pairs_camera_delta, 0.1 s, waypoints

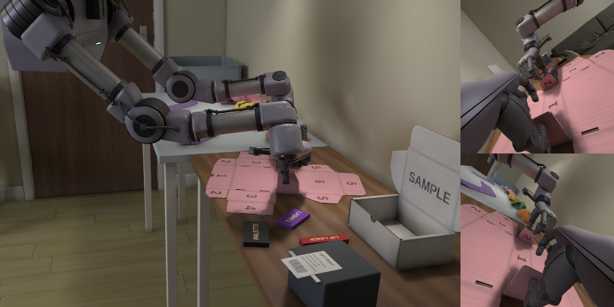R 158 51 1272, 9 74 66, 28 -66 70, 26, tips 16 18 109, 23 73 109, 5 44 75, -11 40 66, -27 37 60. L 171 6 1405, 3 100 -8, -12 9 99, 26, tips 15 -18 109, 23 -74 109, 5 -44 75, -11 -40 67, -27 -37 59. Base. Camera 508, 3 -95 -32

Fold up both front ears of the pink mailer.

R: position x=-19 y=-10 z=-35 rotation rx=+0.2 ry=-0.1 rz=+0.0 grip=-1 thumb thumb_x=+0 thumb_y=+1 thumb_z=+0 index index_x=+0 index_y=+0 index_z=+0 middle middle_x=+0 middle_y=+0 middle_z=+0 ring ring_x=+0 ring_y=+0 ring_z=+1 little little_x=+0 little_y=+0 little_z=+0 | L: position x=-9 y=-29 z=+22 rotation rx=+1.6 ry=-0.6 rz=+0.3 grip=-1 thumb thumb_x=+0 thumb_y=-1 thumb_z=-1 index index_x=+0 index_y=+1 index_z=+0 middle middle_x=+0 middle_y=+0 middle_z=+0 ring ring_x=+0 ring_y=+0 ring_z=+0 little little_x=+0 little_y=+0 little_z=+1 | base forward=+0 left=+0 turn_left=+0.0
